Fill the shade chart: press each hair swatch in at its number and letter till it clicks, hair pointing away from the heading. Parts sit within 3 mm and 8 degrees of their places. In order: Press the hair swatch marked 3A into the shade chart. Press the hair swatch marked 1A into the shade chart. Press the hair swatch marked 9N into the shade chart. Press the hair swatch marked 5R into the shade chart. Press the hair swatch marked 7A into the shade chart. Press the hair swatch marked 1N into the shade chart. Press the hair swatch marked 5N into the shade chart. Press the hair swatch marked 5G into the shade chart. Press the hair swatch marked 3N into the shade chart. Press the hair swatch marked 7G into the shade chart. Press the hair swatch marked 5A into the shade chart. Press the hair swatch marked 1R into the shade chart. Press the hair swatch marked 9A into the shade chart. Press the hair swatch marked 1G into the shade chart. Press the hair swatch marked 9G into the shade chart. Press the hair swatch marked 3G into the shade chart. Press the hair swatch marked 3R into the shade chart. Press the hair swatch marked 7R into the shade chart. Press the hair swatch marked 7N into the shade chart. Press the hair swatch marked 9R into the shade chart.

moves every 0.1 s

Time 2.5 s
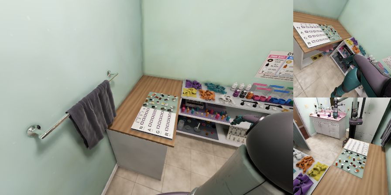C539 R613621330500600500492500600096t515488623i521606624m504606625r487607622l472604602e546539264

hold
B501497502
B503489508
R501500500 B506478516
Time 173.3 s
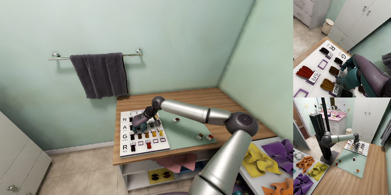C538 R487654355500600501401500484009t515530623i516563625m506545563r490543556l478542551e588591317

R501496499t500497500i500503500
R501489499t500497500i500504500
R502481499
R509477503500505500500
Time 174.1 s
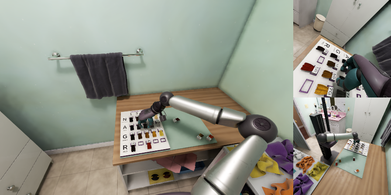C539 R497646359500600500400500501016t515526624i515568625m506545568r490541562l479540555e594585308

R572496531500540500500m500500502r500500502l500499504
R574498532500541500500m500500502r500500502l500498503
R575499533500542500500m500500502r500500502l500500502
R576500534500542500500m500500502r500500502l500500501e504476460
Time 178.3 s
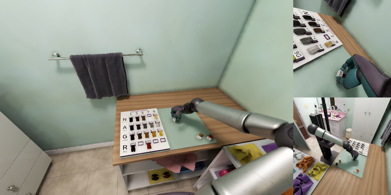C539 R548653382500600500451500587008t515531624i515564625m507544568r491540560l479539554e595568284

R482465485500517499500e459455479
R469469476500528500500m500500497r500501498l500501498e433440475
R460476469500537500500e409435473
R453484464500542500500e388438472
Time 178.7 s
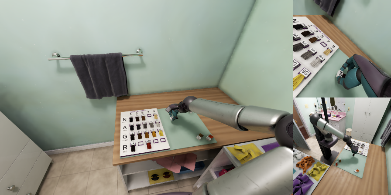C539 R539644375501600499478501598008t515531624i515564625m507544564r491541558l479540552e579552278

R452490462500545500500m500501498r499501499l500501499e385451472
R452493462501546500500e401468474
R452494461502548500500e430482481
R449494460502551500500r500501499l500501499
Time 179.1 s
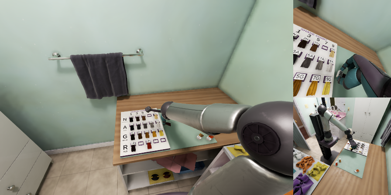C539 R524643363501600498526502597008t515531624i515564625m507545563r490541557l478541551e548540270

R446496458502554500500
R441498455502558500500
R438501451502561500500
R440504452501558499500
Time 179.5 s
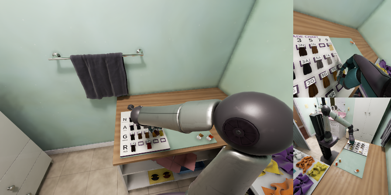C539 R506643350499600501577500564008t515531624i515564625m507545563r490542556l478542551e541540277

R446507456500551499500
R457509464499541499500
R468511472499532499500
R478512481498522500500
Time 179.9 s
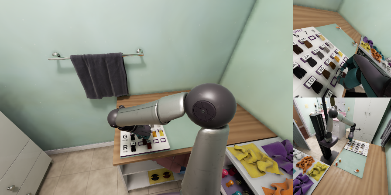C539 R493645339500600501597499526008t515531624i515564625m507545563r490542556l478542551e534546294

R487513488499514500500
R493512493
R497511496
R499509498
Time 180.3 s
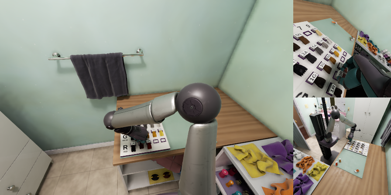C539 R491649337501600501598499517008t515531624i515564625m507545563r490542556l478542551e530548299

R500506499
R501504499
hold
hold
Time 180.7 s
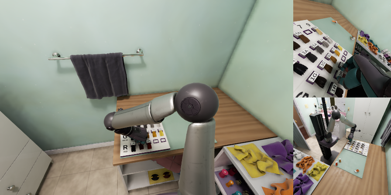C539 R490651337501600501599499517008t515531624i515564625m507545563r490542556l478542551e529549300

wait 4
R502499499
hold
hold
R501501500
R501504500
R501507500
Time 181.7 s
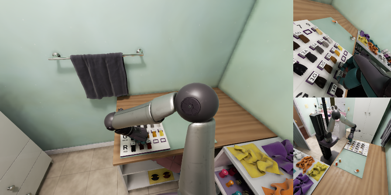C539 R491651337501600500599499517008t515531624i515564625m507545563r490542556l478542551e529549300

R501508500
R501507500
R501504499500500501500
R501503499
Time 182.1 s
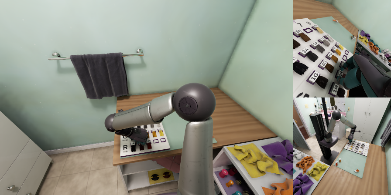C539 R491653338501600500598499517008t515531624i515564625m507545563r490542556l478542551e529550302

hold
hold
R501503499t502519494i503481493r500501500l500500501
R501505499t504532487i506469486m500500501r500501501
R501509499t506541479i508460478
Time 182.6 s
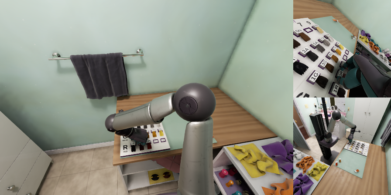C539 R490654338500600501598500517008t515532624i515564625m507545563r490543556l478542551e529550302

R501512499t506542478
R501514499t506541478i508460477r500500499
R501516499499500500500t506541478i508460478m500500499l501500499
hold
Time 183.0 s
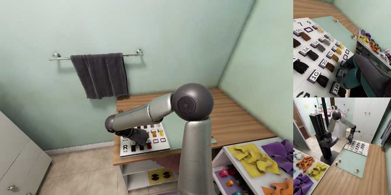C538 R490654338500600501598500517006t514534623i515565624m507545563r490543556l478542551e528551303

R502514500
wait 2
R503507499t503522492i504478492
R503501499t501500500i500499500
R502498499t500498500i500502500e504500500
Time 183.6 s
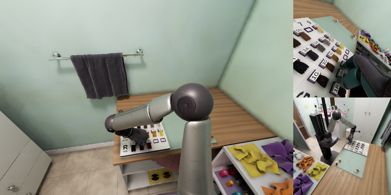C538 R490654338500600501598499517007t514533623i516565624m507545563r490543556l478542551e528551303

R502496500t500497500i500504500
R502488499i500503500
R503480499
R511477499500503500500i500498500
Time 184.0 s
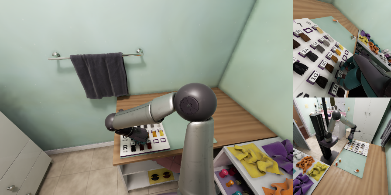C539 R491652337500600500598500517013t514529623i515568625m507545563r490543556l478542551e530550301

R524479501500507500500t500497500m500499503r500499502l500499501
R546485503500514500500t501496501i500499501m500499507r500497503l501497503
R564489504500520500500i500501501m500498507r500498506l501498505e524487472
R578493504500524500500m499499507r500499504l500499503e526487470
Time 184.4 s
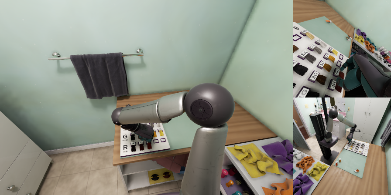C539 R499647338500600500600500509014t514526624i515567625m507544567r490541558l479540553e535546294

R586495504500526500500i500501500m499500505r500500503l500499502e524489472
R589497504500527500500r500500502l500500503e521491475
R590499504500527500500e519494480
R590500504500528500500m500500501r500500502l500501503e518497486
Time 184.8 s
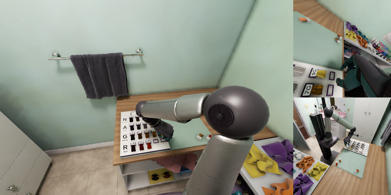C539 R527645340500600500598500478016t515525624i515569625m506543573r490540563l479539557e542543285

R590500504500528499500m500500501r500500502l500500502e518500492
R590499504500528499500e519502499
R590499504500527499500r500500502e521504504
R590500505500527500500e524507509
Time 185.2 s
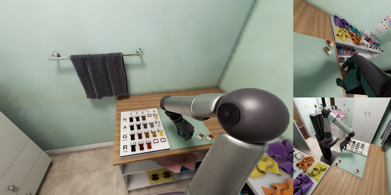C539 R555645342500600500587500450016t515525624i515569625m506543574r490540565l478539559e547543284

R589502504500527500500e526509513
R581503503501525499500e526511515
R570504502501521499500e525512515
R555505502500517499500
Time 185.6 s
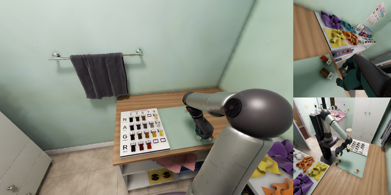C539 R580646344499600500570500429016t515525624i515569625m506543574r490540566l478539559e555546288

R542505501500513499500
R528506501500509499500
R518506500
R509508500
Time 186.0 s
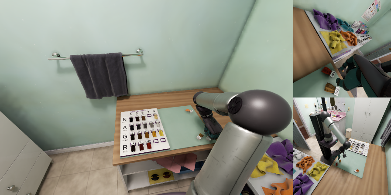C539 R590648344500600500562500421016t515525624i515569625m506543574r490540566l478539559e560549292

R504508500
R501508499
R500506499
hold
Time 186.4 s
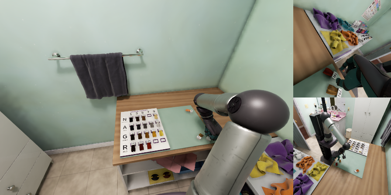C539 R592650344500600500561500421016t515525624i515569625m506543574r490540566l478539559e560550293

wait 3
R500500499
hold
R499501499
hold
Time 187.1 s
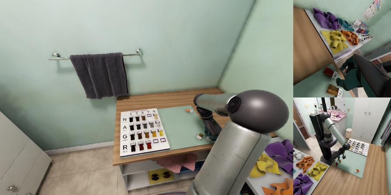C539 R592651344500600500561500421016t515525624i515569625m506543574r490540566l478539559e561550293

hold
hold
R502505502
R504511505
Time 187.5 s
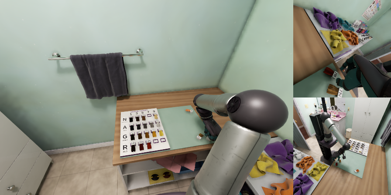C539 R592652345500600500561500421016t515525624i515569625m506543574r490540566l478539559e561550293

R504514506500501501500
R503514504
R502511501
Rt500505500i500495500
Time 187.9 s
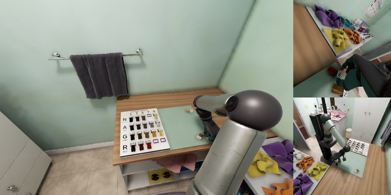C539 R593656346500600500560500420016t515525624i515569625m506543574r490540566l478539559e562552296

R500504499
Rt500505500i500495500
Rt500504500i500495500
Rt500503499i500496499
Rt501509497i501490497m500500498r500500498l501500498
Rt501515495i502485495m500500497r500500497
